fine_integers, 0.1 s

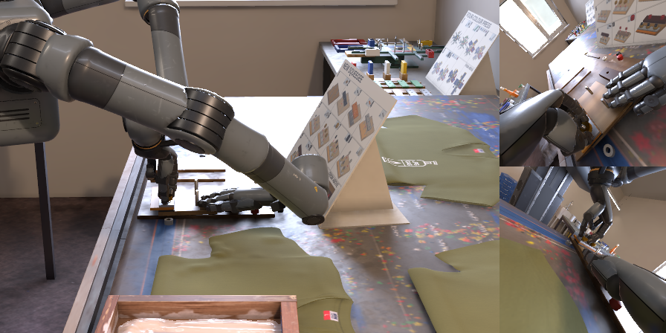R 480 -104 -23, -18 27 -95, -53 78 32, 28, tips 58 103 74, 33 142 98, 6 153 102, -22 144 97. L 348 -26 52, -1 1 -100, -47 -88 -1, 13, tips 19 -32 123, 25 -65 125, 6 -59 124, -14 -43 56. Base. Camera -84 -1615 657, 35 88 -32, 93 -37 0
48043,-10394,-2309,8855,-28789,-4759,2792,5814,10326,7374,3324,14221,9757,560,15315,10163,-2187,14429,9720,34770,-2578,5171,-30377,7653,202,1320,1899,-3231,12274,2516,-6513,12464,560,-5888,12371,-1356,-4274,5615,0,0,0

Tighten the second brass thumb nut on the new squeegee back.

47996,-10333,-2385,8915,-28813,-4655,2831,5868,10309,7368,3324,14421,9457,460,15281,10180,-2203,14371,9670,34976,-2671,5178,-30332,8178,139,55,1818,-5790,11270,2416,-4815,11868,560,-4883,11859,-1347,-4296,5587,-2,-1,0
